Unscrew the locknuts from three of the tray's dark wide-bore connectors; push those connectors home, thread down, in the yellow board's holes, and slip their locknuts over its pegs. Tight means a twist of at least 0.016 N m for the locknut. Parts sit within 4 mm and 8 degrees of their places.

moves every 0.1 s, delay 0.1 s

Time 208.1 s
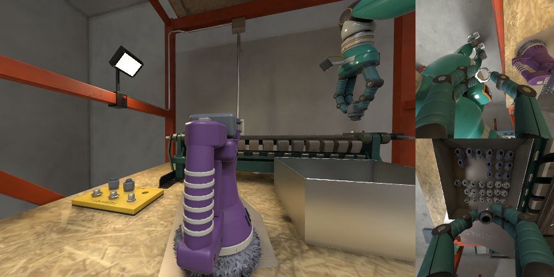C501 R597480343500600500517500599021t500480645i512518646m488519646e593447273 L455475263520598491548499588019t500518645i512481647m488482646e378449251

B501509502
B501511502
B501513502
B501516503
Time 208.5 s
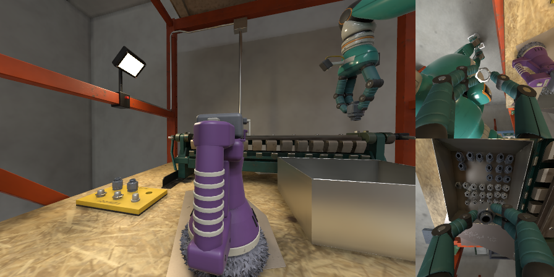C501 R597480343500600500517500599021t500480645i512518646m488519646e593447273 L455475263520598491548499588019t500518645i512481647m488482646e377449251

L500500499 B501519504
B501521504
B502523504
B502525504
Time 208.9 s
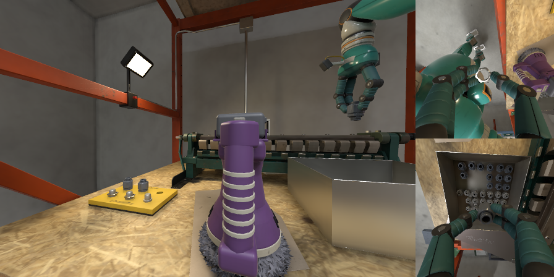C501 R597480343500600500517500599021t500480645i512518646m488519646e593447273 L455475263520598491548499588019t500518645i512481647m488482646e378449251

B502526505
B502528505
B502531506
B502533506
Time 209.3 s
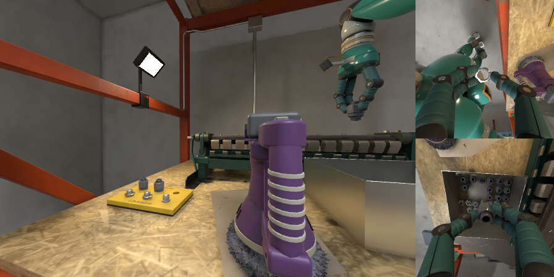C501 R597480343500600500517500599021t500480645i512518646m488519646e593447273 L455475263520598491548499588019t500518645i512481647m488482646e378449251

B502534506
B502535506
B502536507
B502537507
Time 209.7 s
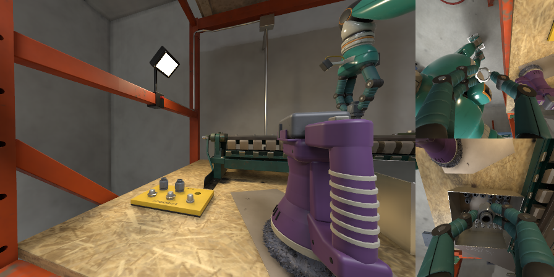C501 R597480343500600500517500599021t500480645i512518646m488519646e594447273 L455475263520598491548499588019t500518645i512481647m488482646e378449251

B502538507
B503539507
B503539507
B502539507
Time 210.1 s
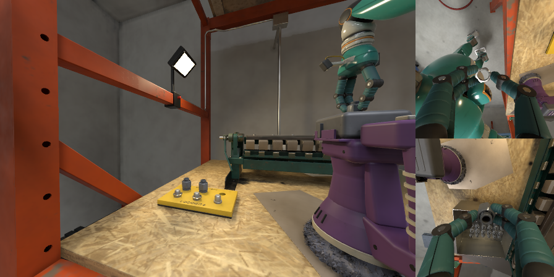C501 R597480343500600500517500599021t500480645i512518646m488519646e591447273 L455475263520598491548499588019t500518645i512481647m488482646e376449251

B502539507
B503539507
B503539507
B502538507
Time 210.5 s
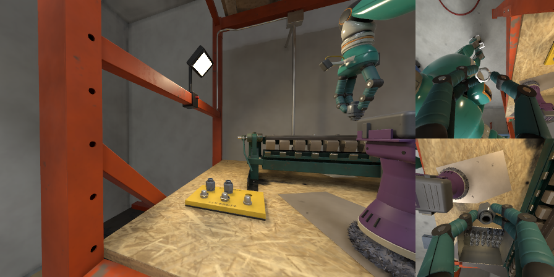C501 R597479343500600500517500599021t500480645i512518646m488519646e593447273 L455475263520598491548499588019t500518645i512481647m488482646e378449251

B502537507
B502537507
B502535506
Lm500501500 B502534506
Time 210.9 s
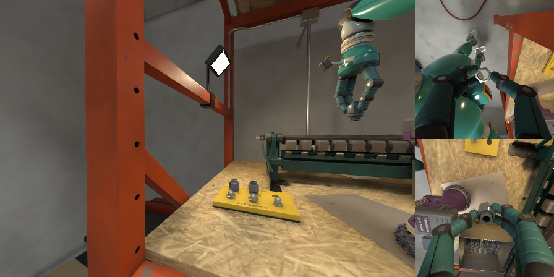C501 R597480343500600500517500599021t500480645i512518646m488519646e593447273 L455475263520598491548499588019t500518645i512481647m488482646e378449251

B502533506
B502531506
B502529505
B502527505
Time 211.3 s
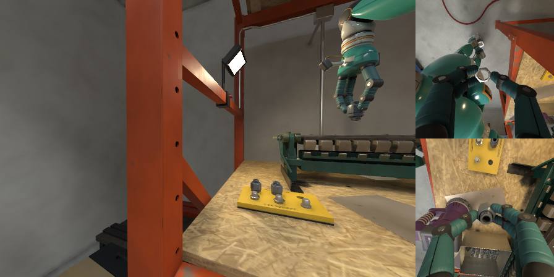C501 R597480343500600500517500599021t500480645i512518646m488519646e594447273 L455475263520598491548499588019t500518645i512481647m488482646e378449251

B502525505
B502523504
B501521503
B501518503
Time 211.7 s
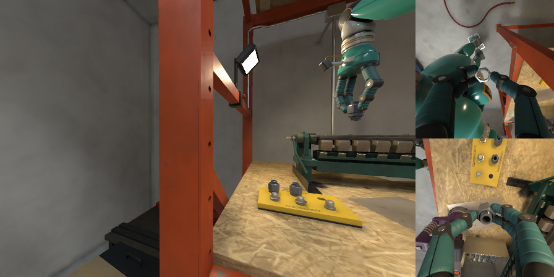C501 R597480343500600500517500599021t500480645i512518646m488519646e594447273 L455475263520598491548499588019t500518645i512481647m488482646e378449251

B501516503
B501513503
B501511502
B501508501
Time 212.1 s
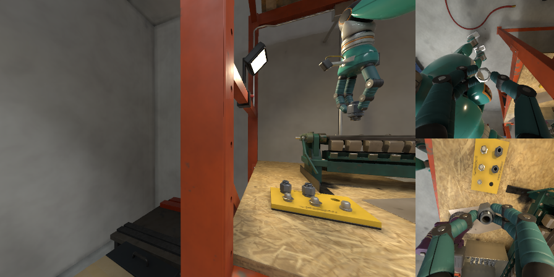C501 R597480343500600500517500599021t500480645i512518646m488519646e594447273 L455475263520598491548499588019t500518645i512481647m488482646e378449251

B500505501
B500503501
hold
hold
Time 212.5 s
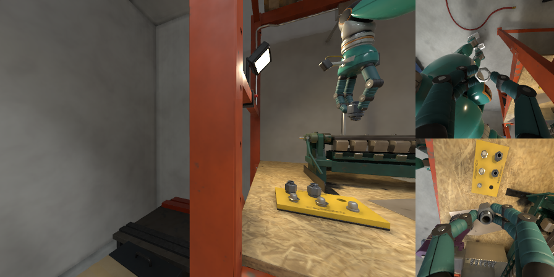C501 R597480343500600500517500599021t500480645i512518646m488519646e593447273 L455475263520598491548499588019t500518645i512481647m488482646e378449251

R500501501
R500507502500498500500
R500515503500496500500
R500526506500493500500
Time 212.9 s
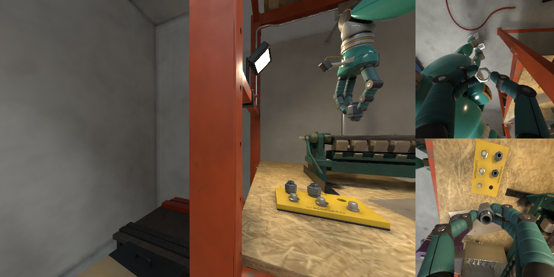C501 R597481344500600500516500599021t500480645i512518646m488519646e594448273 L455475263520598491548499588019t500518645i512481647m488482646e378449251

R500537508501490500500
R500548511501488499500
R501554513501486499500
R500554512500486500500
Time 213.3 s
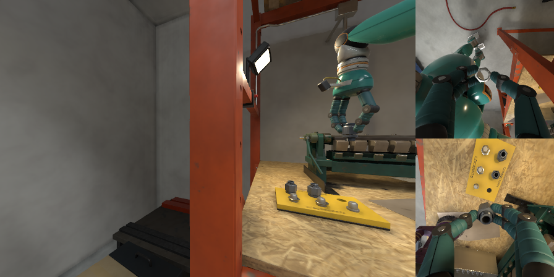C501 R597497347501600501502499600021t500480645i512518646m488519646e598455274 L455475263520598491548499588019t500518645i512481647m488482646e378449251

R499552511500487500500e499523506
R500547509501490500500e499520505
R501540506501493500500
R500532503501496500500
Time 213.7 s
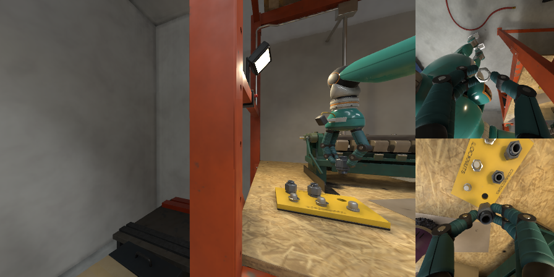C501 R597520352501600501483499598021t500480645i512518646m488519646e598466276 L455475263520598491548499588019t500518645i512481647m488482646e378449251

R500526501
R500518501
R500513500
R500508500
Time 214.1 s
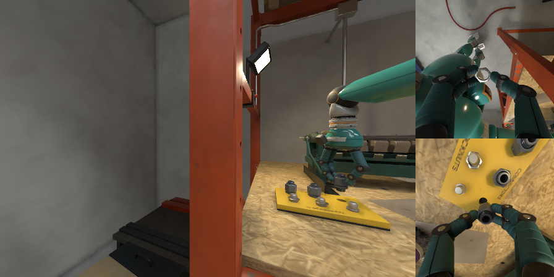C501 R597532353501600502479498598021t500480645i512518646m488519646e598472277 L455475263520598491548499588019t500518645i512481647m488482646e378449251

R500504500
hold
hold
R500500500
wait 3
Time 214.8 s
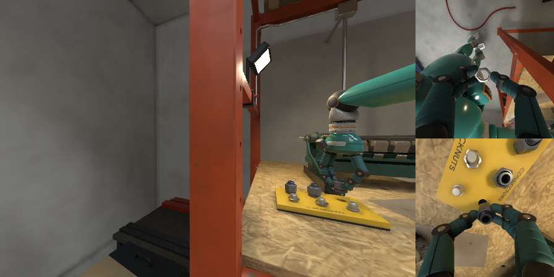C501 R597534353501600502479498598021t500480645i512518646m488519646e598473277 L455475263520598491548499588019t500518645i512481647m488482646e378449251

hold
R499501499500499499500
R499502498
R499503497
R499503497
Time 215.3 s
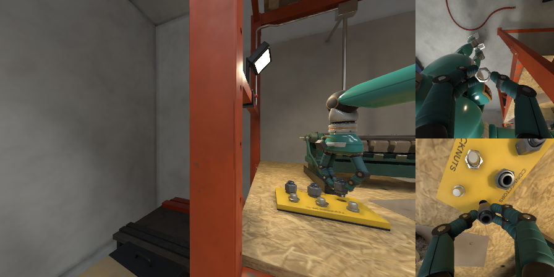C501 R597535353502600502478498598021t500480645i512518646m488519646e599473277 L455475263520598491548499588019t500518645i512481647m488482646e378449251

R499504498500500499500
R500504499
R500505500
R500505500
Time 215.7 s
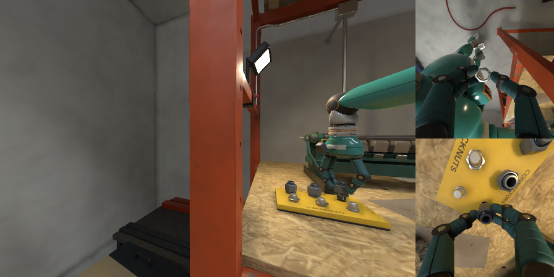C501 R597536352503600502478499598021t500480645i512518646m488519646e600474276 L455475263520598491548499588019t500518645i512481647m488482646e378449251

R500505500
R500505500
R500505500
R500505500
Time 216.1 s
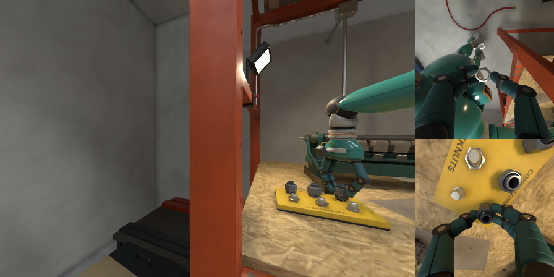C501 R597539352503600502478499598021t500480645i512518646m488519646e600475276 L455475263520598491548499588019t500518645i512481647m488482646e378449251

R500504500
R500504500
R500504500
hold
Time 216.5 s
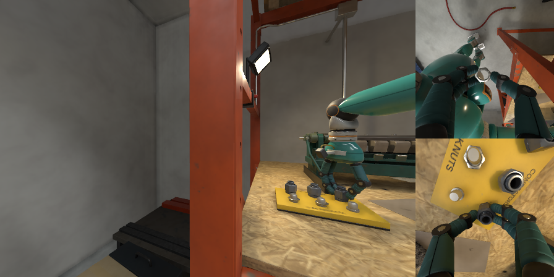C501 R597540352503600502478498598021t500480645i512518646m488519646e600476276 L455475263520598491548499588019t500518645i512481647m488482646e378449251

R500500500
hold
hold
hold
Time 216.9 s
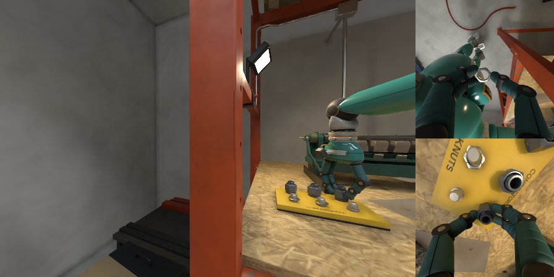C501 R597540352503600502478499598021t500480645i512518646m488519646e600476276 L455475263520598491548499588019t500518645i512481647m488482646e378449251

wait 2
Rt500523490i500482493
Rt500511496i500491497m500489496
Rt500499500i500500501m500500501
R500501500t500499500i500502500m500502500
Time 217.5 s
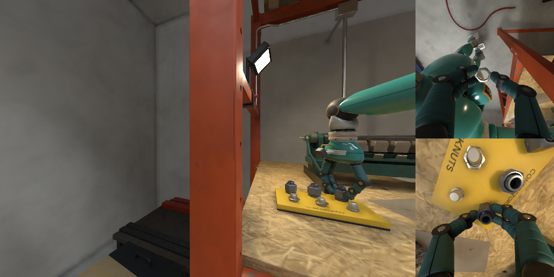C501 R597540352503600502478499598021t500480645i512518646m488519646e600476276 L455475263520598491548499588019t500518645i512481647m488482646e378449251

Rt500498500i500503500m500503500 Lt500496499i500507498m500502500
Rt500497500i500504500m500504500
Rt500494500i500507500m500506500
hold
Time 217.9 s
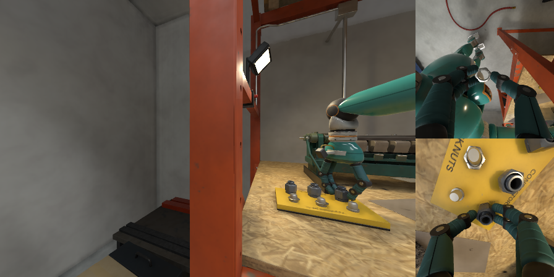C501 R597540352503600502478499598028t500477645i512521647m488522646e600476276 L455475263520598491548499588019t500518645i512481647m488482646e378449251

Rm500503500
hold
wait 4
R500499500
R500495500
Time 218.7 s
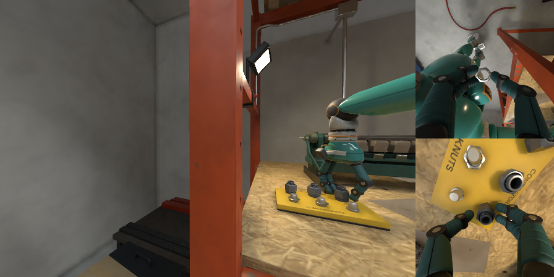C501 R597540352503600502478499598038t500472645i512527647m488527646e600476276 L455475263520598491548499588019t500518645i512481647m488482646e378449251

R500489500
R498480500500504500500
R497472499500510501500
R494465498500519501500
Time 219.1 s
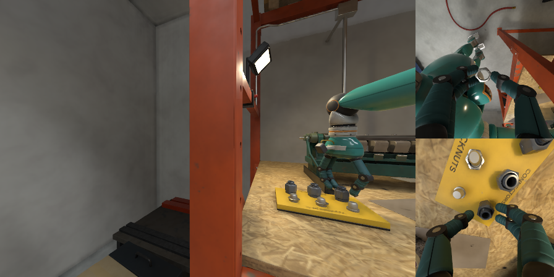C501 R597535352503600502481499598038t500472645i512527647m488527646e600473276 L455475263520598491548499588019t500518645i512481647m488482646e378449251

R490460498500529501500
R486460497499539501500
R484463495499547502500e493479500
R483469495500547502500e495481499
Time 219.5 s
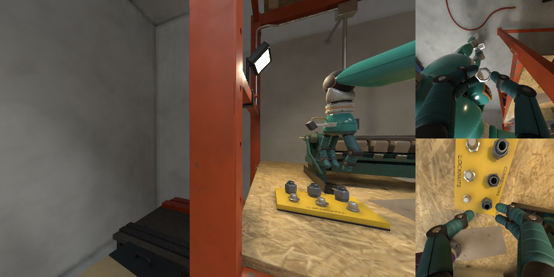C501 R593518351502600501523499597038t500472645i512527647m488527646e599466276 L455475263520598491548499588019t500518645i512481647m488482646e378449251

R485476496500541501500e496486499
R488484496499532501500
R491490497499522501500
R495493499500513500500
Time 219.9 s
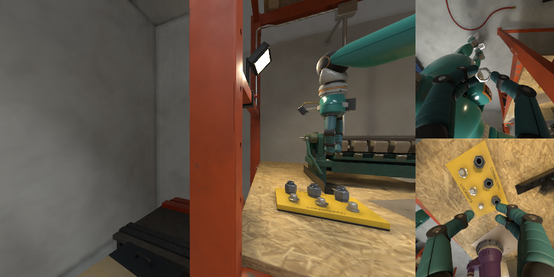C501 R586508349500600500575500566038t500472645i512527647m488527646e597459275 L455475263520598491548499588019t500518645i512481647m488482646e378449251

hold
hold
hold
hold
hold
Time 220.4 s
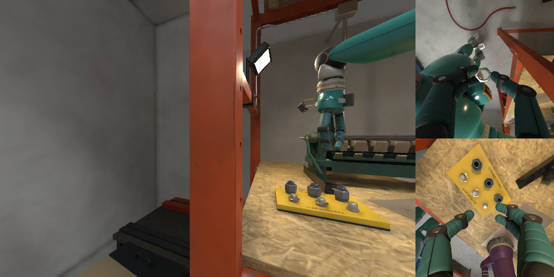C501 R585506348500600500582500557038t500472645i512527647m488527646e597458275 L455475263520598491548499588019t500518645i512481647m488482646e378449251

B500499500
B500497500
B499494500
B499491500
B499487500
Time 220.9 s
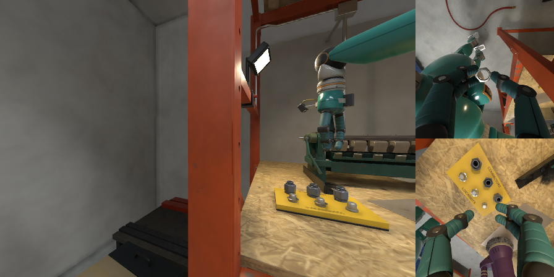C501 R585506348500600500582500557038t500472645i512527647m488527646e597459275 L455475263520598491548499588019t500518645i512481647m488482646e378449251

B498484500
B497482501
B497480501
B498477501
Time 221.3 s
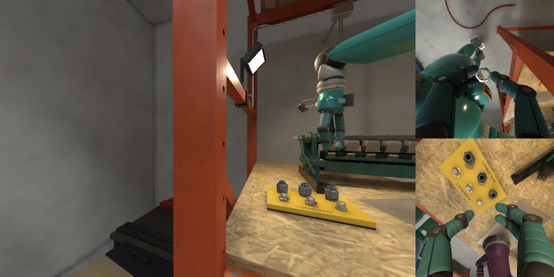C501 R585506348500600500582500557038t500472645i512527647m488527646e597459275 L455475263520598491548499588019t500518645i512481647m488482646e378449251

B498474500
B497472500
B496470501
B496468501
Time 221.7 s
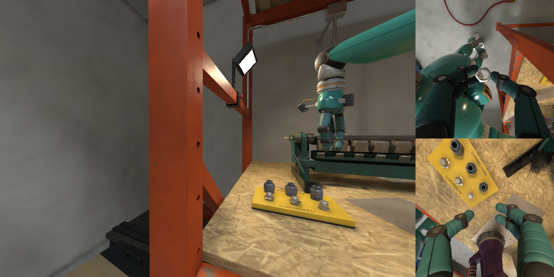C501 R585506348500600500582500557038t500472645i512527647m488527646e597459275 L455475263520598491548499588019t500518645i512481647m488482646e378449251

B496466501
B496465500
B496464500
B496464501
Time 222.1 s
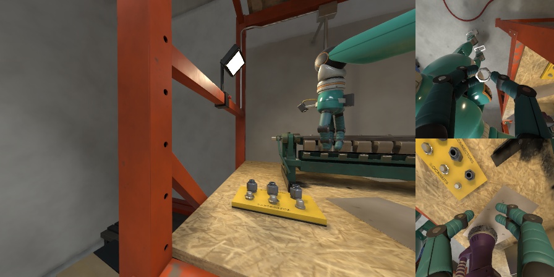C501 R585506348500600500582500557038t500472645i512527647m488527646e599459275 L455475263520598491548499588019t500518645i512481647m488482646e380449251

B496463501
B495461501
Li500506498m500503499 B495461501
B496461501
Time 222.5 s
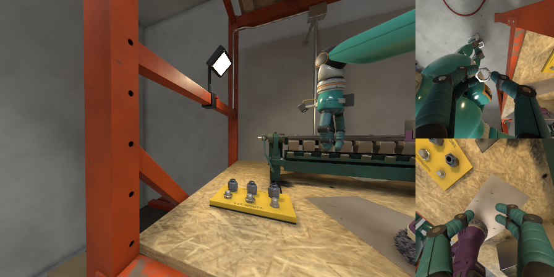C501 R585506348500600500582500557038t500472645i512527647m488527646e597459275 L455475263520598491548499588019t500518645i512481647m488482646e378449251

B496462501
B495462501
B496463500
B496464500
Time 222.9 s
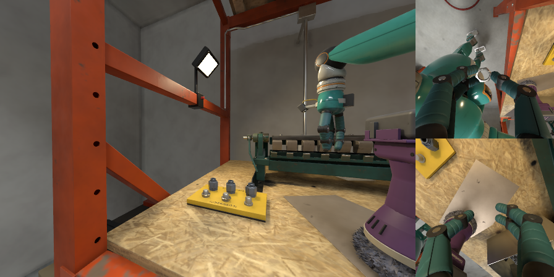C501 R585506348500600500582500557038t500472645i512527647m488527646e597459275 L455475263520598491548499588019t500518645i512481646m488483646e378449251

B496465501
B496467501
B496468501
B496470501
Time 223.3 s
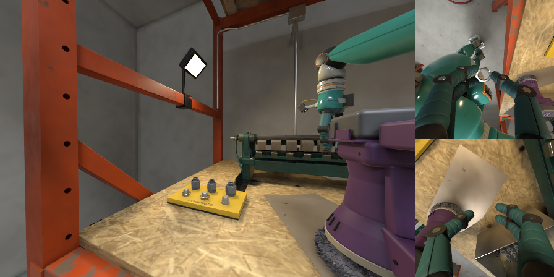C501 R585506348500600500582500557038t500472645i512527647m488527646e599459275 L455475263520598491548499588019t500519645i512481646m488483646e380449251

B497471501
B497474500
B497477500
B498479500
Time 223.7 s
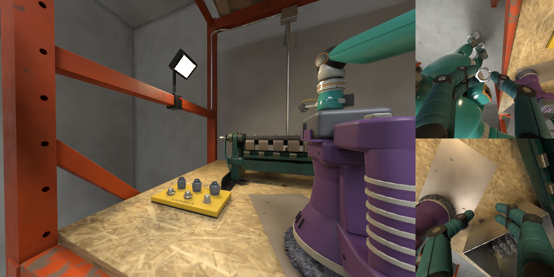C501 R585506348500600500582500557038t500472645i512527647m488527646e597459275 L455475263520598491548499588019t500519645i512481646m488483646e378449251

B498482501
B498484501
B499487500
B499490500
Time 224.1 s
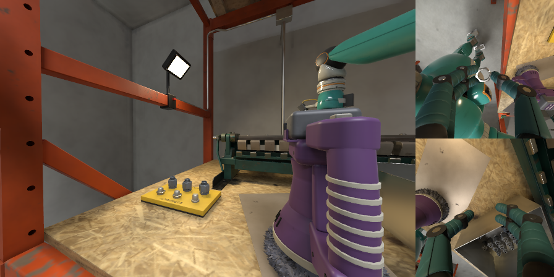C501 R585506348500600500582500557038t500472645i512527647m488527646e597459275 L455475263520598491548499588019t500519645i512481646m488483646e378449251

B499493500
hold
hold
hold
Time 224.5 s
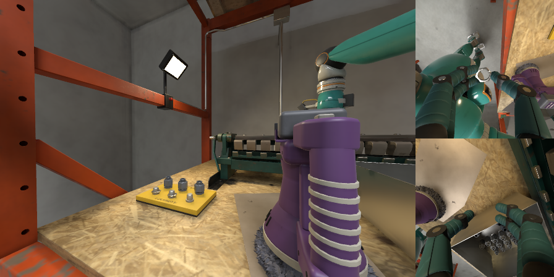C501 R585506348500600500582500557038t500472645i512527647m488527646e597459275 L455475263520598491548499588019t500519645i512481646m488483646e378449251

hold
hold
R501500500
hold
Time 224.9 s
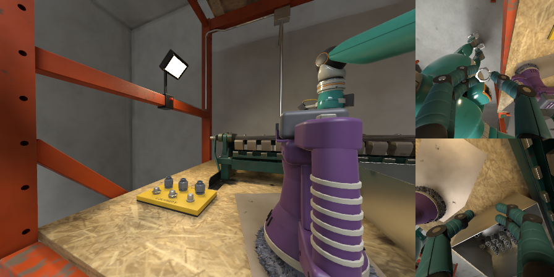C501 R585506348500600500582500557038t500472645i512527647m488527646e597459275 L455475263520598491548499588019t500519645i512481646m488483646e378449251

hold
L502504506501502500500
L505508513501504501500
L509514523502506501500
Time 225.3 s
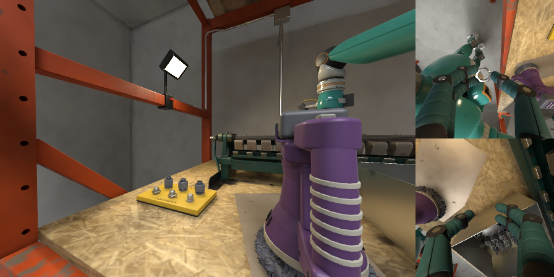C501 R585506348500600500582500557038t500472645i512527647m488527646e597459275 L456476264520598491549498587019t500519645i512481646m488483646e378449252

L512520532503509501500
L515525539503512502500
L518528545504514503500t500493498m500503499
L519530548505514503500t500492498i500507498
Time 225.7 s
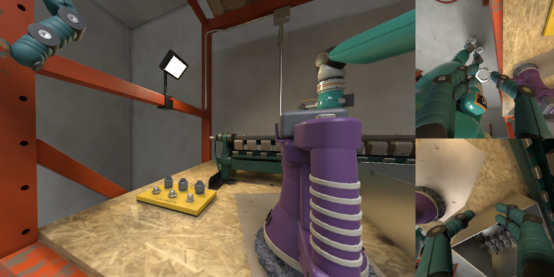C501 R585506348500600500582500557038t500472645i512527647m488527646e597459275 L461484277516598492560497580019t500519645i512481646m488483646e385454262

L519530548505514502500t500492497m500504498
L518530548504514502500e526515523
L517529547504514503500
L517528548504514503500i500508498
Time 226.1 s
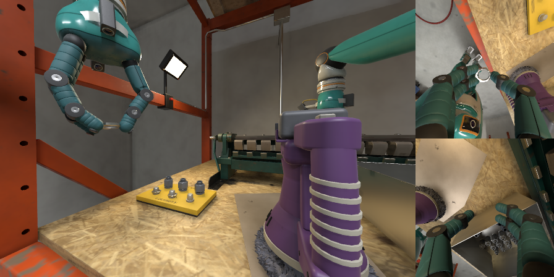C501 R585506348500600500582500557038t500472645i512527647m488527646e597459275 L469497298511599494576495565018t500518645i512481647m488483646e397462275

L517529549504514502500
L517529549504514502500
L517529549503514503500
L517528549503514503500
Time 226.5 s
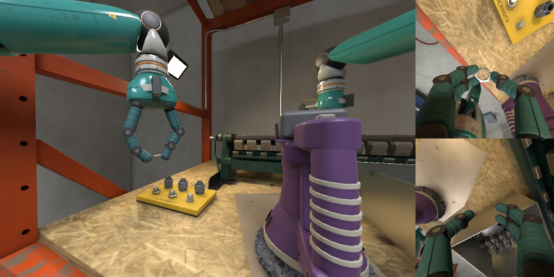C501 R585506348500600500582500557038t500472645i512527647m488527646e597459275 L477510319507600496588496547018t500518645i512481647m488483645e411469283

L517527549504514503500
L516527545504512502500
L514527541503511502500
L510526533502509502500
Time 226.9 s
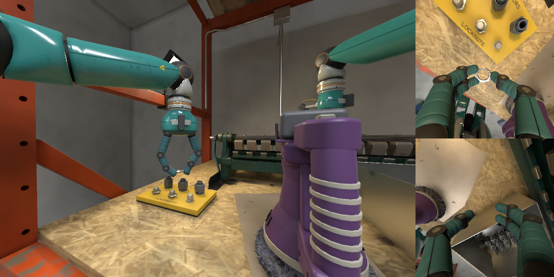C501 R585506348500600500582500557038t500472645i512527647m488527646e597459275 L484523340502600499596498528018t500518645i512481647m488483645e430474288

L507524522502506501500
L504520512502503501500
L501515506t500494498m500502499
L500509502t500495499i500507498m500502500
